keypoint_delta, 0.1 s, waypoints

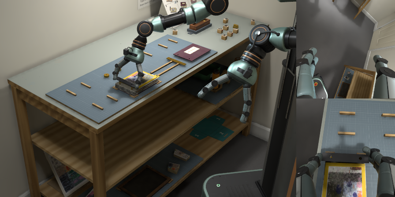R -87 943 1648, -35 84 -42, -81 -4 58, 99, tips 0 -62 146, 12 47 148, -12 60 146. L 235 727 1120, -50 77 -40, -87 -40 30, 126, tips 0 75 145, 12 -74 147, -12 -74 147. Base. Camera 1008, 1 53 85, 100 -1 0

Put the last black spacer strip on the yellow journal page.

R501506500486500509509499493t500511501i500501500m500484501 L500500501501499499501499499 B500500500
